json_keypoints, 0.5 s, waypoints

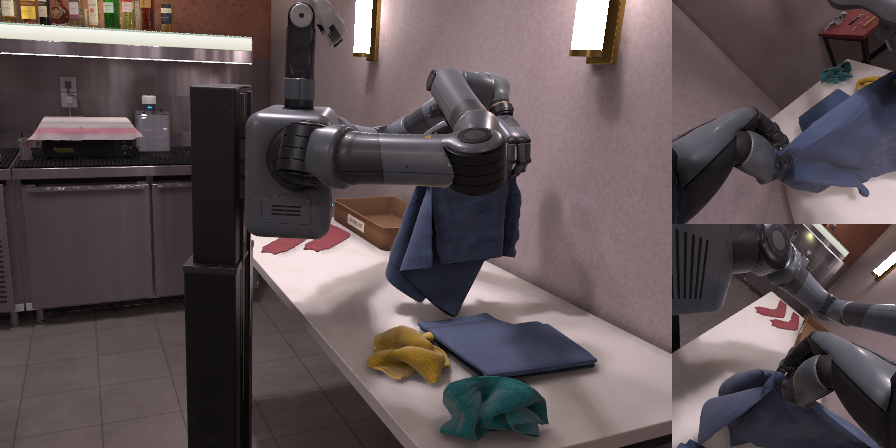R 348 103 1139, -2 1 -100, -43 90 1, 2, tips 16 41 121, 25 59 124, 6 60 125, -13 55 122. L 536 193 1141, 1 -1 -100, -42 91 -1, 0, tips 18 -43 121, 25 -60 124, 6 -59 123, -13 -55 121. Base. Camera 177 -1272 1367, -3 97 -25, 100 4 4
{"right": {"points": [350.1, 101.8, 1258.9, 352.8, 92.8, 1138.7, 343.4, 112.6, 1139.1], "thumb": [15.8, 41.3, 121.5], "index": [24.6, 59.0, 124.4], "middle": [5.6, 60.3, 125.1], "ring": [-13.2, 54.5, 121.7]}, "left": {"points": [535.1, 194.1, 1261.0, 531.5, 201.7, 1140.9, 539.9, 183.6, 1141.1], "thumb": [18.2, -43.0, 120.6], "index": [24.7, -59.7, 124.0], "middle": [5.6, -58.9, 123.4], "ring": [-13.3, -55.1, 121.3]}, "base": [0.0, 0.0, 0.000]}

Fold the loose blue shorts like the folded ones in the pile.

{"right": {"points": [367.2, 117.3, 1287.2, 370.9, 109.9, 1167.1, 362.5, 128.0, 1167.3], "thumb": [20.9, 67.9, 108.2], "index": [22.6, 40.3, 116.3], "middle": [5.6, 49.8, 120.3], "ring": [-13.4, 53.2, 121.2]}, "left": {"points": [552.3, 210.4, 1288.9, 549.2, 217.9, 1168.8, 557.7, 199.8, 1169.1], "thumb": [21.2, -67.3, 107.7], "index": [23.7, -41.9, 116.8], "middle": [5.6, -51.2, 120.2], "ring": [-13.5, -55.9, 121.3]}, "base": [0.1, 0.0, -0.001]}
